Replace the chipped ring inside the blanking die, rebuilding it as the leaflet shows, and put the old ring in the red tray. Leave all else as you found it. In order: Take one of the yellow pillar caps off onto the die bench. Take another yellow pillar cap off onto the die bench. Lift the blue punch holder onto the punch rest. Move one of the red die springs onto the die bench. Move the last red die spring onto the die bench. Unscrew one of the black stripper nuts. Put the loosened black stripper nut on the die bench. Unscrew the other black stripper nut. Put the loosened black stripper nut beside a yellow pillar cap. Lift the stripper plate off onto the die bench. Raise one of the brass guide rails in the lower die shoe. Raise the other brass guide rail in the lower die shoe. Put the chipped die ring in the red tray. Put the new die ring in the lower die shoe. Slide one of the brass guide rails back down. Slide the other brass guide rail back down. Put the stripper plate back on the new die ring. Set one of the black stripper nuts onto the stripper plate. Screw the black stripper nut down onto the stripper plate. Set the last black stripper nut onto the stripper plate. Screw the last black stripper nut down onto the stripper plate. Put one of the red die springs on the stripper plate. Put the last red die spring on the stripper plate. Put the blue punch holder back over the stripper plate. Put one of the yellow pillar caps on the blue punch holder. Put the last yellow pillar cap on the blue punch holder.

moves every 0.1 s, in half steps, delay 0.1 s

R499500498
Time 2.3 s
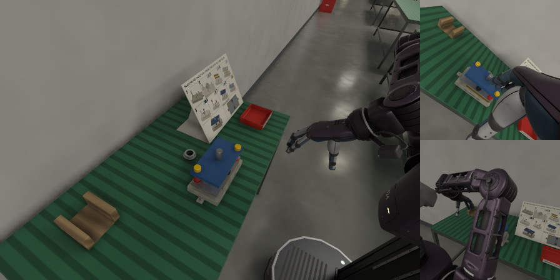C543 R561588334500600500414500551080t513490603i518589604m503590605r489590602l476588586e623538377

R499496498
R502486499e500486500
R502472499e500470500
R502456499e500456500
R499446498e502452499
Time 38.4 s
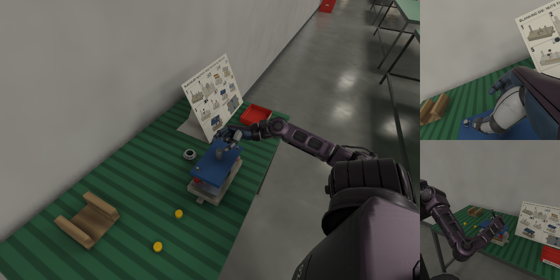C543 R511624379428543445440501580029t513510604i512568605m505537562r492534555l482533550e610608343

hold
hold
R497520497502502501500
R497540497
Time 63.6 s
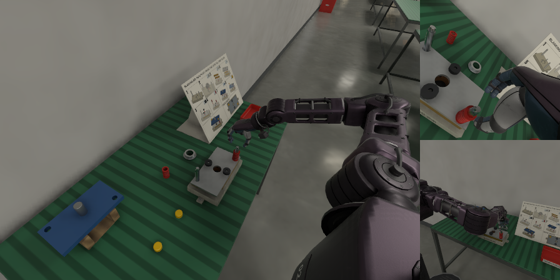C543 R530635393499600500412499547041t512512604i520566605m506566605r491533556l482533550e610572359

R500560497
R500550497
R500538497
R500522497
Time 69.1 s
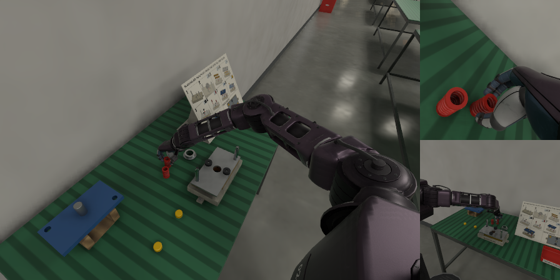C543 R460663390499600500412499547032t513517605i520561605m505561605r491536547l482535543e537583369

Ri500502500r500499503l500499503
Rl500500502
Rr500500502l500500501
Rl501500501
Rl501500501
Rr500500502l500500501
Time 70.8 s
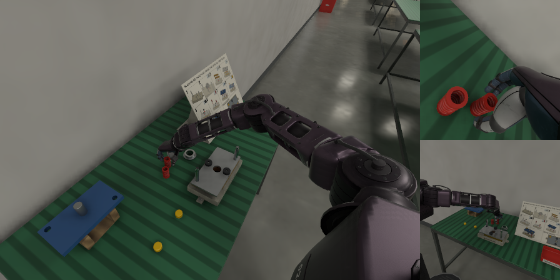C543 R461663390499600500412499547041t513512604i520566606m505566605r491534555l482533550e537582369

R505448497
R529434490500506500500
R556440481500510500500
R585448474500516500500
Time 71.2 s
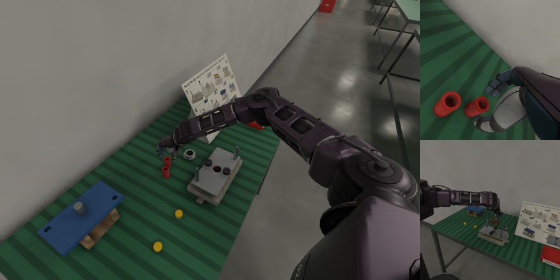C543 R462655389499600500412499548041t513512604i520566606m506567605r491534555l482533550e541577371

R605458469500518500500
R613464465500520500500
R616470465498522499500
R616480465498522499500
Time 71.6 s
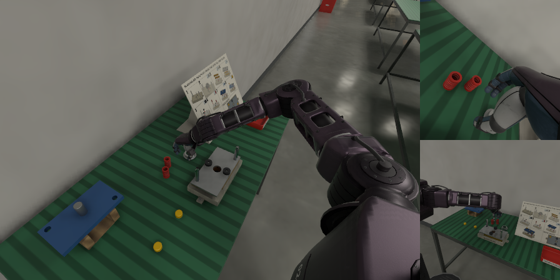C543 R481646384499600501418499558041t513512604i520566606m506567605r491534555l482533550e561573375

R616488465498522499500
R619496465498522499500
R616498465498522499500
R602500469500518497500
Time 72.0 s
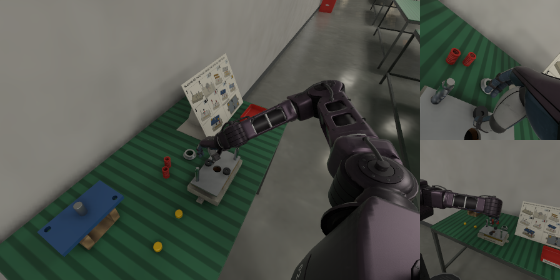C543 R504643378499600500428499570041t513512604i520566606m506567605r491534555l482533550e582571373

R581500476500514497500
R547500487
R519502492500504500500
hold
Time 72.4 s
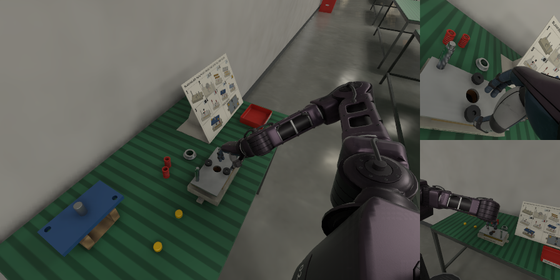C543 R520643374499600500435499576041t513512604i520566606m506567605r491534555l482533550e595569369

hold
hold
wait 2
R497500500
hold
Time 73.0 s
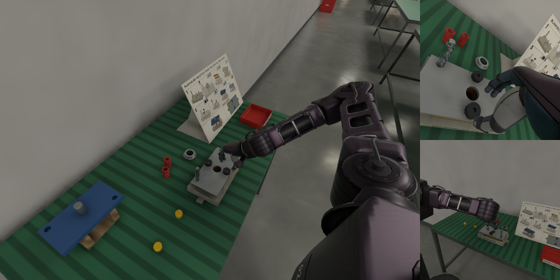C543 R520644373499600500436499577041t513512604i520566606m506567605r491534555l482533550e595569368

hold
hold
R500518497
R500536497
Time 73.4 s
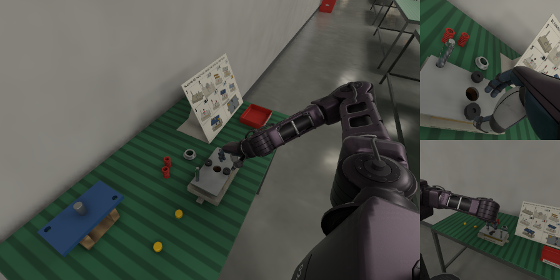C543 R520644374499600500436499577041t513512604i520566606m506567605r491534555l482533550e595569368

R498546499
R498544499
R498538499
R500528497
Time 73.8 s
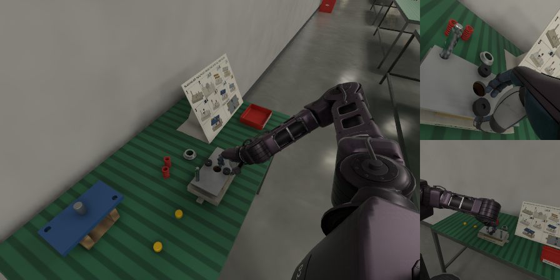C543 R520652374499600500436499577041t513512604i520566606m506567605r491534555l482533550e591571370

R500516497
hold
hold
Rt500506500i500494500m500494500
Rt500512500i500488500m500488500
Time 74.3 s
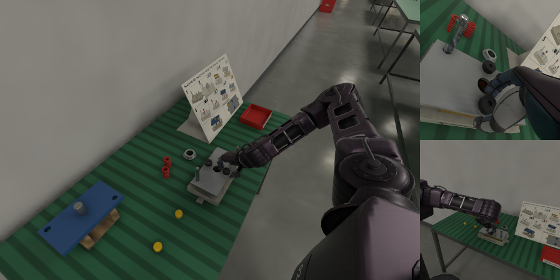C543 R520655374499600500436499577041t513512604i520566606m506567605r491534555l482533550e589572371

Rt500512500i500487500m500488500
Rt500501500i500498500m500499500
Rt500508498i499497499m499497499r500500499
Rt501517494i498493497m499493496r500500497l500500498
Rt502522492i498489496m499489495l501500498
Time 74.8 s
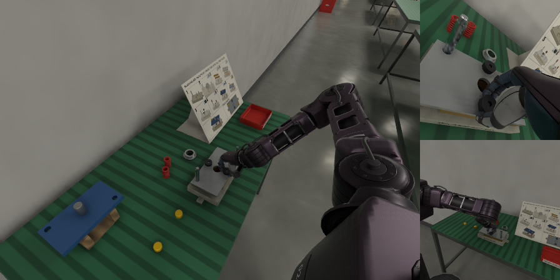C543 R520655374499600500436499577024t513520605i520557606m506558605r491534555l482533550e589572371

Rm500490496
Rt502522493i499488497m500488496r500500498l501501498
Ri499489497r500500498
Rr500500498l500500498
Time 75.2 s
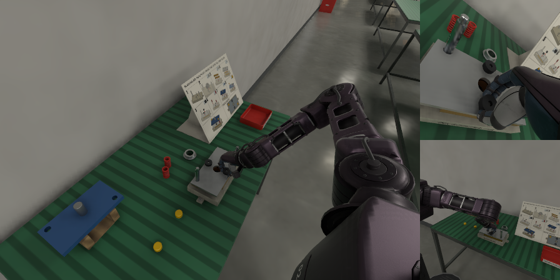C543 R520655373499600500436499577021t513522604i520555605m505557605r491534552l482534547e589572371

Rm499489496r500500498l500500498
R500498500500492500500
R500498500500478500500r500501498l500500498
R500498500500462500500
R498498499500450500500
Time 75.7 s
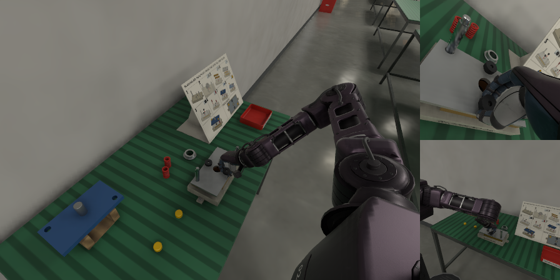C543 R520655373499600500431499573021t514522604i520555605m505557605r492534549l482534544e590572370

R498498499500446500500t499522492r500501498l500501499
R498498499500444500500
R498500499500442500500
R498500499500444500500
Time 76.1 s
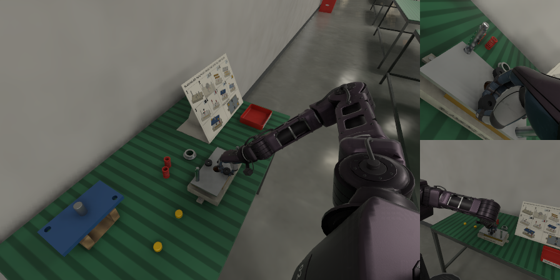C543 R520655373500600500411500545020t515523604i520555605m504556605r492536547l482535543e594570369

R500498500500448500500
R498498499500452500500
R497500500502456501500
R497500500502456501500
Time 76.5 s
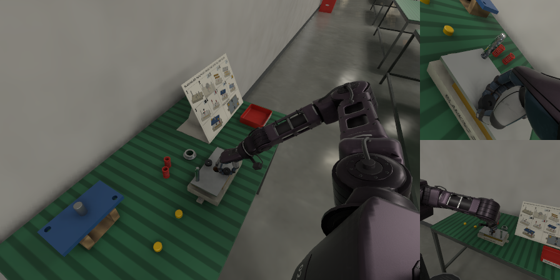C543 R520655373500600499401500511020t514523604i520555605m504557605r492536547l482535543e594569369

R497500500500456500500t498521492
R497500500500456500500
R497498500500458500500
R496498499500464500500
